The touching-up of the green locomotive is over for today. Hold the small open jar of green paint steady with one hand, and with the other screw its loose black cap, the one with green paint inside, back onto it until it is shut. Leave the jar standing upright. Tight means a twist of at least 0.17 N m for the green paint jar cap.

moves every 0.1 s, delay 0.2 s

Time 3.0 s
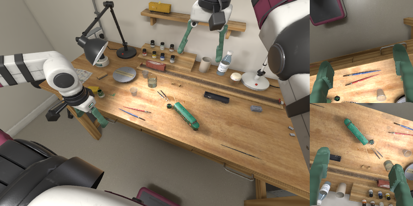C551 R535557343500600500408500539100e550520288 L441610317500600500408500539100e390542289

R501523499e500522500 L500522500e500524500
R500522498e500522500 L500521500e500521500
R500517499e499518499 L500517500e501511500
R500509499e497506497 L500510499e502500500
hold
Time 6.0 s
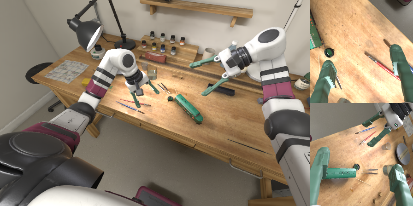C551 R540584341420560504474460588100e578571284 L497618352535594497423527441083e442595315

R509510487492508515500 L524502528493484502500
R509510487492508514460 L521502523492485502500
R509510488492507514460 L520501519491486502500
R508510489493507513460 L518501513491487503500
R508512492494507512500 L516500508493488503500
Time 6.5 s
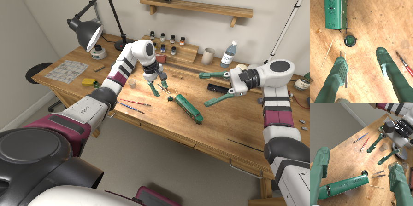C551 R545589335408538510499471596100e583586274 L511619366533594490443511419050e460584324

R508513494495507512500 L512499504494491502500
R509515495495507512460 L507499502496495501500
R510516493494507513460 L504499501498497501500
R511516490493508514466
R512515488493508513500
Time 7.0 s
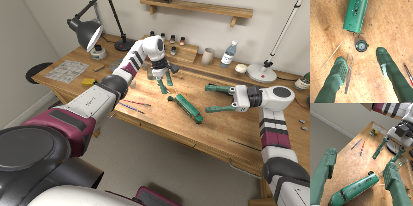C551 R550596332404520519516483597076e584594267 L517619368530594484454500411050e468576327

R512513488494507512500
R510510491496505510500
R506506494497503506500
R503503497498502503500
hold
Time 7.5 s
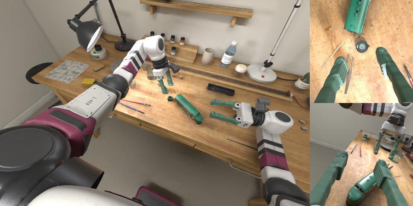C551 R556603326405501530530499595046e584604256 L517619368530594484454500411050e468576327

hold
hold
L501503499500501500489
L502506499
L504512497500501500500
L506517496
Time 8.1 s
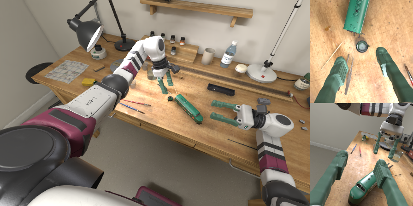C551 R556603326405500531531500595046e584605255 L518620368530594484454500411050e469576327

L508520496500502500500
L508521496
L506518496501501500500
L504514497
L503510499
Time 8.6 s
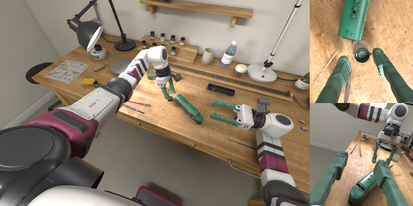C551 R556603326405500531531500595046e584605255 L521630366529594483451499413039e472578325

L503509498
L502506499
L501504499
hold
L500500500
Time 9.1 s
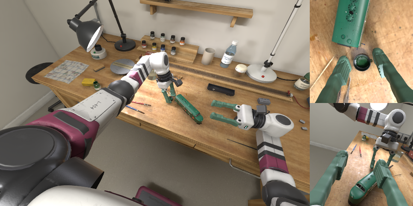C551 R556603326405500531531500595046e584605255 L523635365530594483451500413039e473580324

hold
L500500500500500500461
L500500500
hold
hold
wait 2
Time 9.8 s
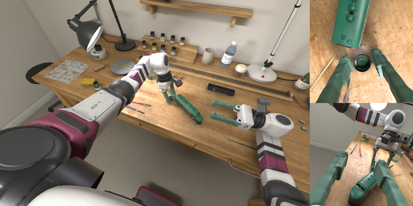C551 R556603326405500531531500595046e584605255 L523635365530594483451500413029e473580324

hold
hold
L499498500
L499494500
L498487501
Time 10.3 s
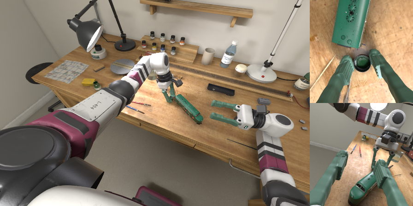C551 R556603326405500531531500595046e584605255 L523635365530594483451500413028e473580324

L496478501499500500500
L497473499498498499500
L501472494495496497500
L504474488492494496500
L508477483490491495500
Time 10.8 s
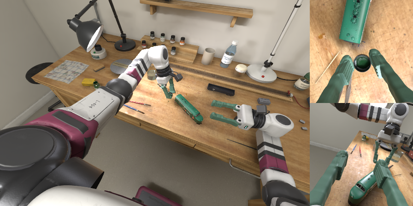C551 R556603326405500531531500595046e584605255 L522625365531593483453499412028e471578325

L509480481488489495500
L508480480487488494500
L507481480488487493500
L507484480488487493500
L507487480487488494500
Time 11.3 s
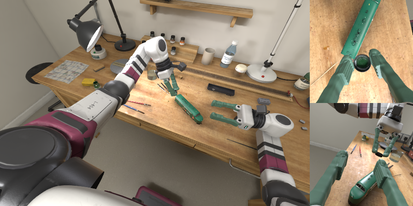C551 R556603326405500531531500595046e584605255 L526612355545585473471485406028e467583323

L508491481487488494500
L509494482487488493500
L510496483487488493500
L510497484487488493500
L510499485487488493500
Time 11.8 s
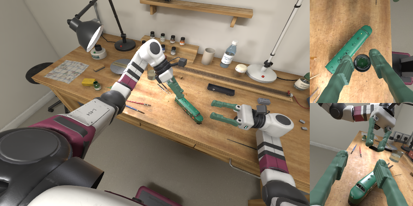C551 R556603326405500531531500595046e584605255 L530607346560573467489467406028e464590320

L510499486487488493500
L510499487487489493500
L509499488487489493500
L509499489486489493500
L508499491486490493500
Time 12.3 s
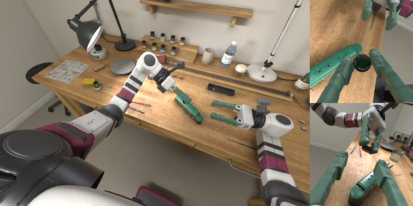C551 R556603326405500531531500595046e584605255 L536606337577554467505443418028e461601311

L508499492486490494500
L507499492486490494500
L506498493486490493500
L505498495486490493500
L505498496486490494500
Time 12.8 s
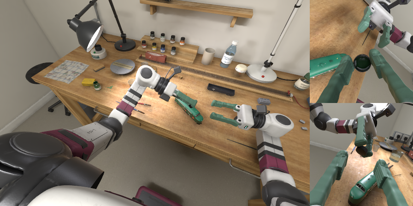C551 R556603326405500531531500595046e584605255 L540605332589536472512422438028e460609302

L504498497486490494500
L503498497486490493500
L502499498486490493500
L501498500486490494500
L501499501485490494500
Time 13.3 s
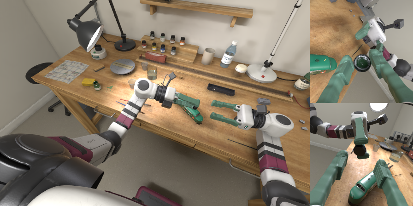C551 R556603326405500531531500595046e584605255 L542604331596520481511408461028e460614294

L500499501485490493500
L499499501487491493500
L498499502489492495500
L499500502491494496500
L499500501494496497500
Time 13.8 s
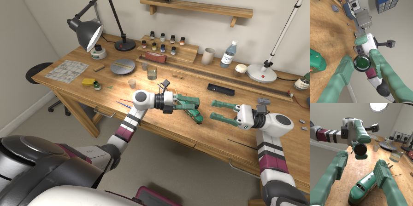C551 R556603326405500531531500595046e584605255 L543603331600504497504401489028e460619284

L500500501496498498500
L500500500
hold
hold
hold
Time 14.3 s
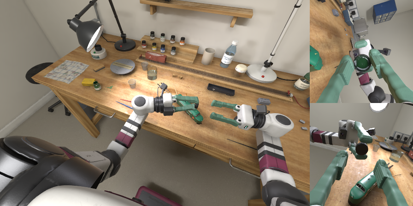C551 R556603326405500531531500595046e584605255 L542603332600499503499400500028e461620280

R497500500500500500497
R494500501
R488500504
R483500506
R480500506
R480500506
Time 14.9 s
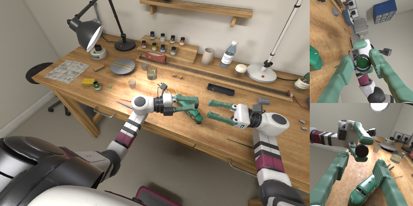C551 R551603327405500531531500595043e581606256 L542603332600500503500400500028e461620280

R483500505
R487500504
R491500503
R494500502
R496500501
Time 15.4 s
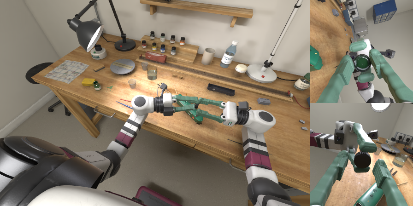C551 R543604330405500531531500595043e576607257 L542603332600499503499400500028e461620280

R498500501
hold
hold
R500499500500500500460
R499499500500500500460
R499500500500500500460
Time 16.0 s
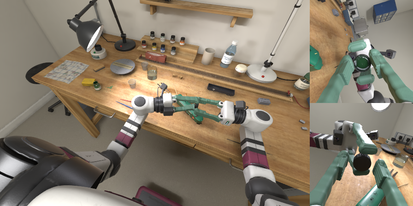C551 R542603330405500531531500595043e575607257 L542603332600500503499400500028e461620280

R500500499
hold
R500500500500500500460
hold
hold
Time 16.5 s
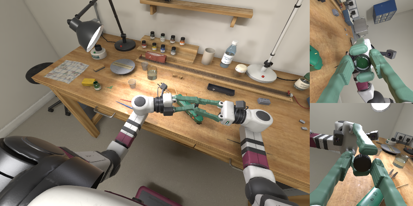C551 R542603330405500531531500595030e575607257 L542603332600500503500400500028e461620280

hold
R500500499
L500500501500500500516
hold
hold
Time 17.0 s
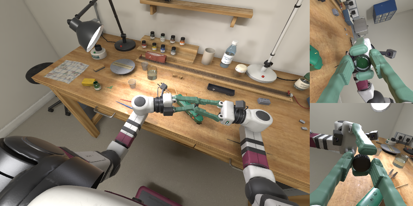C551 R542603330405500531531500595028e575607257 L542603332600500503500400500028e461620280

hold
hold
hold
hold
hold
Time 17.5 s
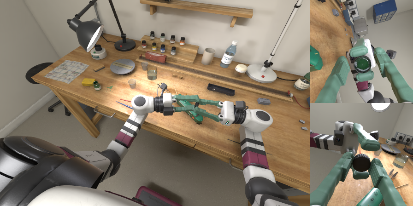C551 R542603330405500531531500595028e575607257 L542603332600500503500400500044e461620280

L496500501
L491499502
L482498506502499501500
L474497510503499502500
L466494514506498504500
R500500501500500499500 L460491516509497506500
R502499503499500497500 L456489516512497508500
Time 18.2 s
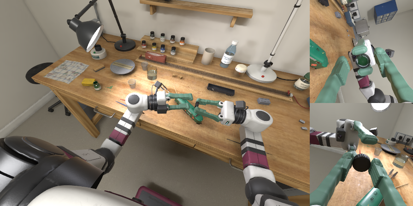C551 R542603330405500531531500595028e575607257 L533603335600502504502400497044e449619284

R504498505498500494500 L455489515514496509500
R506497507496501489500 L453491514515496510500
R508496509496501486500 L452493511515496510500
R509496510495501484500 L450496509515496510500
R510496511495501483500 L449500508514496511512
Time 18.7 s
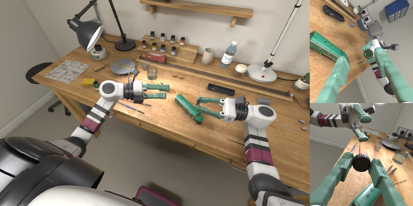C551 R543603332406510531532500595028e577605259 L510598343598516512518405476044e428611289

R510495511495501483500 L448504509514496511500
R510496510495501483500 L449507510514496511500
R510496509496501483500 L450510513514495511500
R510496509496502482500 L450513515514494511500
R509496509495502482500 L450515518514494511500
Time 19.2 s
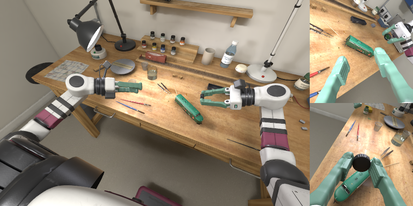C551 R549600339416545530533498594028e584593268 L479599349591532527542422453045e398588282

R509496508495501483500 L451515519514493511500
R509497508495501483500 L452516521514492511500
R509497508495502483500 L453516521514492511500
R508497507495502483500 L453516521514492511500
R508497507495501483500 L453517520514492511500
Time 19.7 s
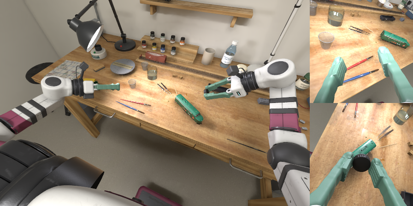C551 R554599344436572527534495594028e584582276 L452606359579541547562447442056e390578276

R508497507494501482500 L454518519513491511500
R508496507494501482500 L455519519513491511500
R508496507495501483500 L457522519513491511500
R509497507495501483500 L460524518512491511500
R508497506495501485500 L466525516511491510500
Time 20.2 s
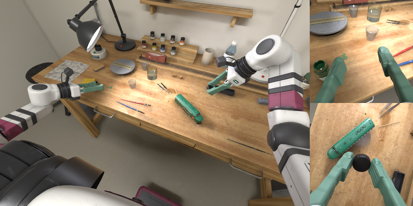C551 R559597348464591519535494594028e579571283 L427615369562541567578477442056e391583273

R507496505496501487500 L473524513510492509500
R506497503498501491500 L482518510507494507500
R503498502499500495500 L491512506504496504500
L496506502
R501500500500500499500 L499502500
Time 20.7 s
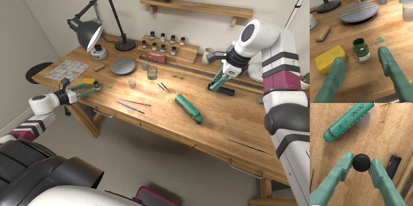C551 R563595350487598513535492593028e575563287 L413627376547536581587499450056e398592274

hold
hold
L502501501500500500486
L505502503
L509504506
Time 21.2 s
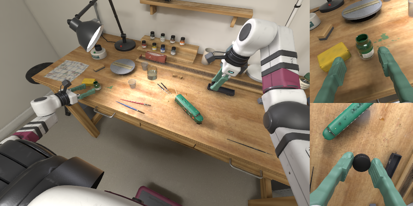C551 R563595351488598513534492594028e574562287 L412628377546536581587500451056e398593274

L512505509
L512506512
L510506514
L508506513
L506505511
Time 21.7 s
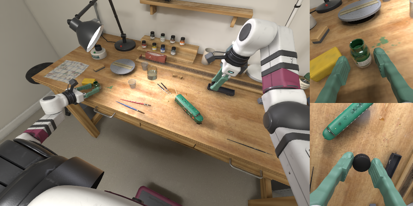C551 R563595351488598513534492594028e574562287 L418631382546536582587500451042e403597280

L505504509
L504502507
L503502504
L502501502
hold
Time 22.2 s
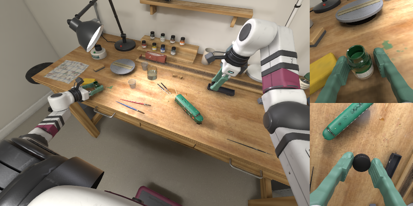C551 R563595351488598513534492594028e574562287 L421633387546536581587500451042e407599285

hold
L500500500500500500460
L500500500500500500460
L500500500500500500460
hold
L500499500500500500463
hold
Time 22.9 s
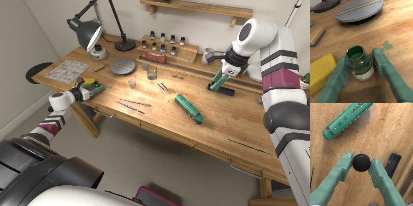C551 R563595351488598513534492594028e574562287 L421633387546536581587500451032e408599286

hold
hold
hold
L500497499
L500493498
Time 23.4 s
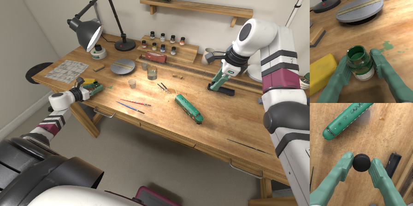C551 R563595351488598513534492594028e574562287 L421633387546536581587500451030e408599286

L499486496
L501481495501501500500
R500499499 L511478494501504500500
L521478494501507500500
L533482493501511500500
